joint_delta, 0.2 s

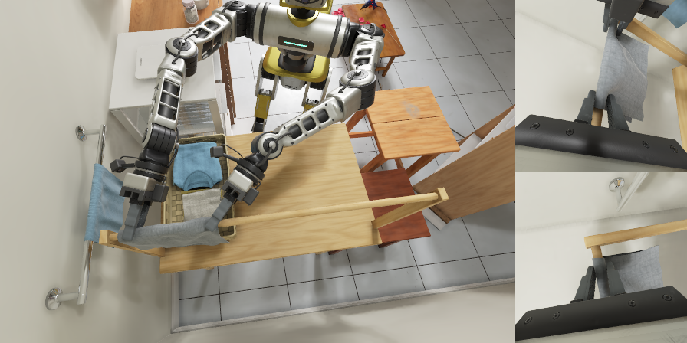R joints 105 17 -104 36 -112 25 -56, 812 -217 341, 97 3 -24, -24 -10 -97, 21. L joints 108 -2 -108 44 54 -26 -16, 749 -58 338, 92 -33 -20, -24 -10 -97, 22. Torso joints 282. Base. Camera 829 61 885, -38 -10 -92, -26 97 0

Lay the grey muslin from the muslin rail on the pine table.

R499499501497504499495497 L500500500500500500500497 B500500500
